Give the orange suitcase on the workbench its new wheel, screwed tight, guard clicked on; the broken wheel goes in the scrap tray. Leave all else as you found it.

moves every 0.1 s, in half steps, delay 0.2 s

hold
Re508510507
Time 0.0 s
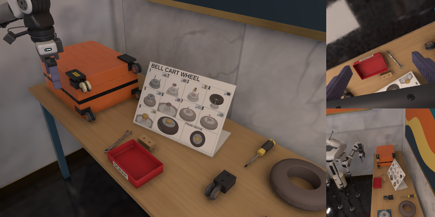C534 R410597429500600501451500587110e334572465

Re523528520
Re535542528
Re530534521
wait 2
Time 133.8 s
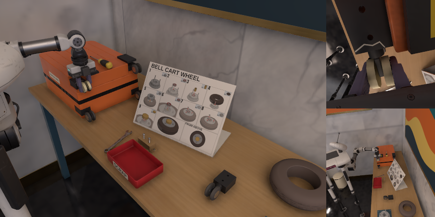C534 R408649507500600500575500566034e328596463

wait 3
R501482497
R506460493
R522430476
R538414458500502500500
R545414446501512502500
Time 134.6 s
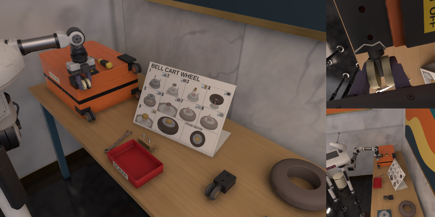C534 R408644506501600500575500566034e328595462

R543430437500528500500
R539464428500562500500
R535492419498590501500e509522515
R534510413498606501500e511538524
R535514410500610500500
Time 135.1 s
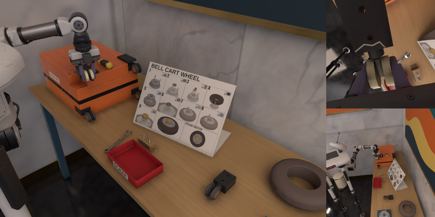C534 R418629491500600501591500542034e333586462

R533520411500610500500
R533526411500610500500e520510515
R533532411498608501500e523508516
R533532411497608499500
R533534411499610498500e540520523
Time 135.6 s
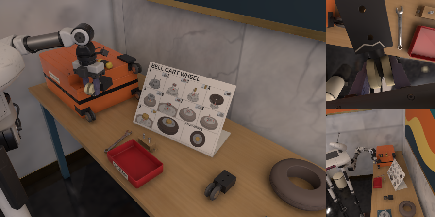C534 R427634469500600501587500450034e337593467

R534534413499610498500e545508521
R533532411500610500500e554512525
R533532411500608500500
R533534411499608498500
R533534411497608499500
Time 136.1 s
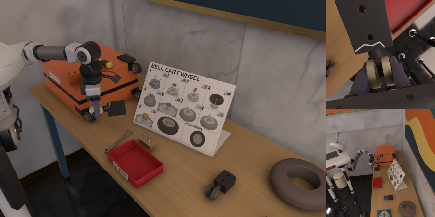C534 R435642446500600500510500400034e348596473

R533532411498610501500
R531532417500602500500
R521520446499568498500
hold
hold
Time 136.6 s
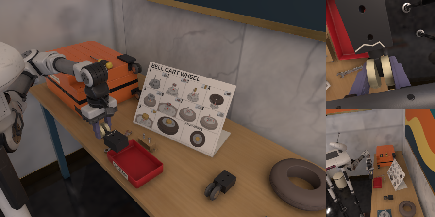C534 R443650425499600500427500431034e370605479

hold
R500500500
R513516509500500500500
R537544527
R557568542500502500500
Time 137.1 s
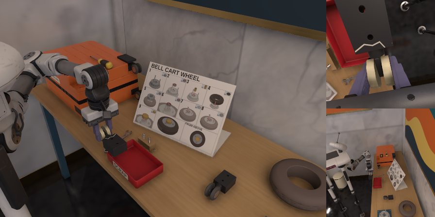C534 R443651424500600500424500435034e373606480

R565576549
R562580546
R555582541
R540590530499502498500e519552502
R524598518
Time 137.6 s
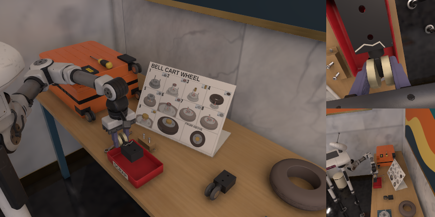C534 R457668434499600500423499436034e379614481

R508590507
R503562501
R499532498502500499517
hold
hold
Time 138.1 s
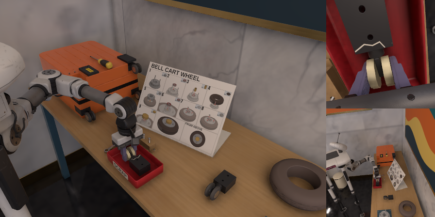C534 R461688437500600500423500437034e382625481

hold
hold
hold
hold
hold
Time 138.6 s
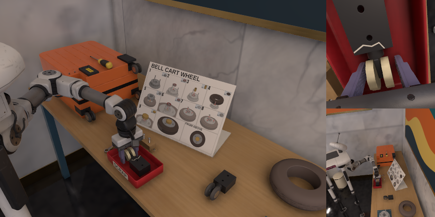C534 R461689436500600500423500437051e382626481

hold
R503454501
R507410501500496500500
R531404490500484500500
R559434479500468500503e567472493
R589466469500454500500
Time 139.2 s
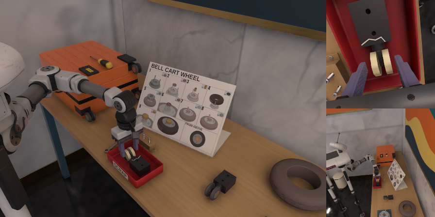C534 R462677437500600500424500435051e382621481

R606482463500444500500
R616490461500440500500
R618492460500438500500
R618494460500438500500
R617494458502438499504
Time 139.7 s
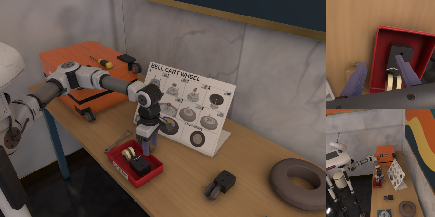C534 R486670428499600500458500409054e405616476

R617494458501438497500
R618492460501438497500
R616492461499438498500
R616492461502438499503
R616494461502438499500
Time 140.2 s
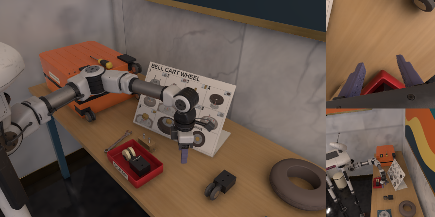C534 R515668418499600500510500401058e432613462

R617492462501438497500
R612494465501442497500
R605494466501446497500
R577496475502460499500
R537498489
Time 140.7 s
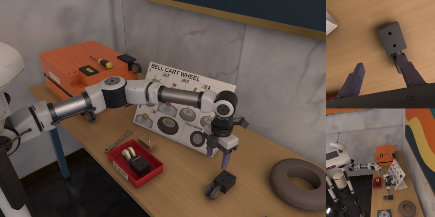C534 R543666408499600499559500419061e454612436

hold
R500502504501500497500
hold
R502500499
hold
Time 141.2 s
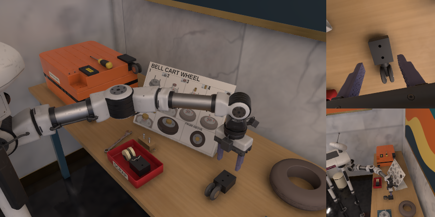C534 R550666405500600500569500427061e461612422

R500500500
R493504494
R471518472
R447532450
R436544440e475524558
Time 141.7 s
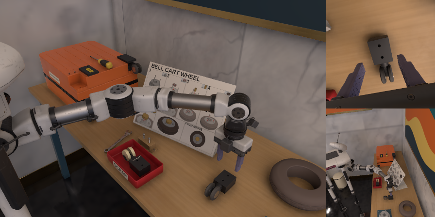C534 R549666404500600500569500427061e461612423

R441552446
R462570462
R481584483
R496576495
R500554500
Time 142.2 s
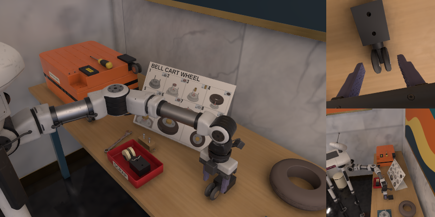C534 R537680392501600500569500427061e456618434

R500526500
hold
R500500500500498500500
R500500500500498500460
R500500500500500500460
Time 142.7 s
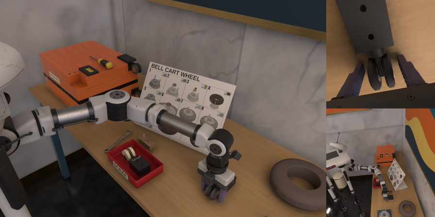C534 R537689392500600500569500427061e456624434

R500500500500500500460
hold
R500500500500500500460
R500500500500500500460
hold
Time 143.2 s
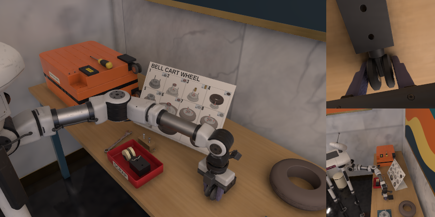C534 R537689392500600500569500428034e456624434

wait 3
R495456504
R485418511500498500500
R460408532500488500500
R432436552500480500500
R413454568500474500500
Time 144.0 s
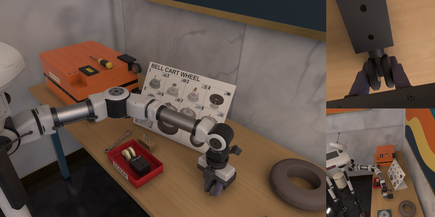C534 R536682393500600500570500428034e455620436

R407456570499472503500
R405458569499472503500
R405458571501472502500e411484578
R404460572500474500500e409482570
R405460571501474502500e406480562
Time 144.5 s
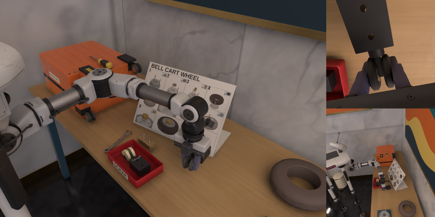C534 R516668408500600500583499444034e438612456

R405460571499472503500
R405458571501472502500
R404460572500472500500
R405458571500474500500
R405458571498472501500e389484528
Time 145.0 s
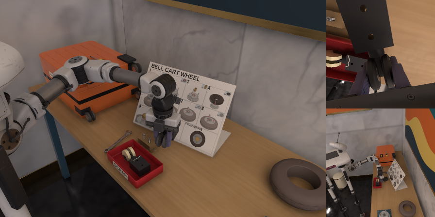C534 R492658426500600500594500465034e414607472

R407458570499472503500e389486522
R405460571501472502500e390490515
R405458571501474502500
R405458571500474500500e378468495
R405458571500472500500e379450482
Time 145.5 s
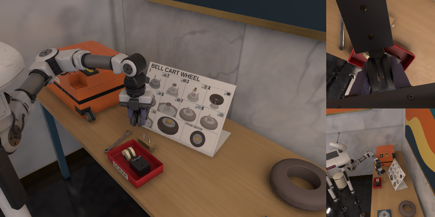C534 R469648444500600500599500488034e386603479

R405458569500472500500
R407460570501472502500
R407460570501474502500
R407460570500474500500
R405464571500474500500e408472455
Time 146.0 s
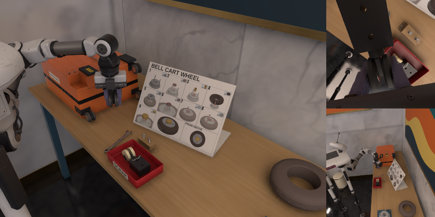C534 R445638461501600500599499511034e357596475

R405470571500472500500e413470451
R404480572501472502500
R404488572500472500500
R403496575501472502500
R401496576501472502500
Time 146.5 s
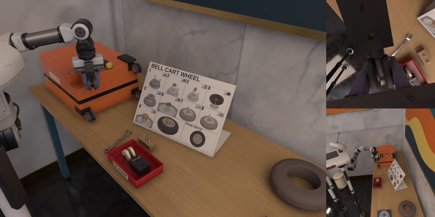C534 R422630479501600500594499534034e334591465

R400496574501472502500
R402496573500472500500e457492461
R402496573501472502500e465478459
R407496570503472501500
R440496546503482501500
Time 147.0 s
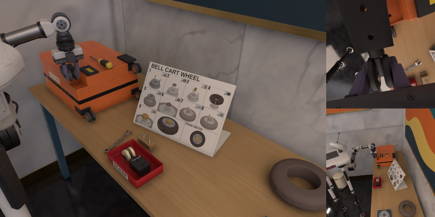C534 R397629498501600499583500556034e320593455

R475498518
hold
hold
hold
R543510493
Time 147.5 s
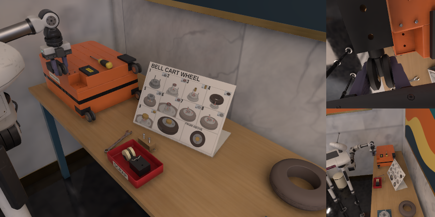C534 R385629508500600500575500566034e317591451

R584518485
R608526480
R599530484
R570552494
R539570504502502499500
